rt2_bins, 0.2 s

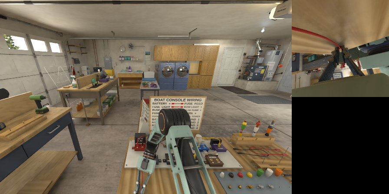R 331 180 22, -74 29 -61, -36 -93 0, 11. Base. Camera 13 136 681, 94 1 -34, 1 -100 0

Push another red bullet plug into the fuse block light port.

0 128 128 134 128 128 128 255 128 128 128
